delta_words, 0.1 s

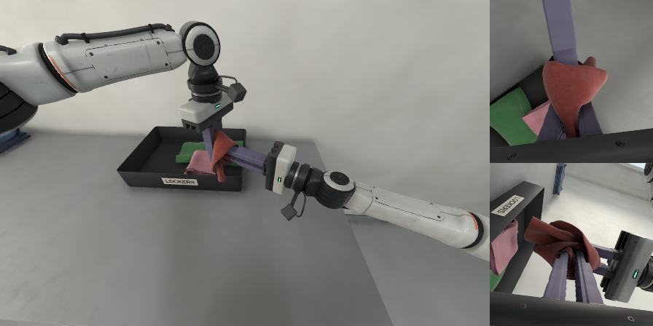R -46 269 331, -88 -1 47, -6 -99 -12, 12. L -80 301 352, 0 100 0, -48 0 -88, 16. Base. Head 6 43. Camera 514, 0 68 73, 100 0 0

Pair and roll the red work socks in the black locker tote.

R right 1 away 1 tipaway 0 open 1 L left 5 away 3 tipaway 0 close 6 B500500500 E501500
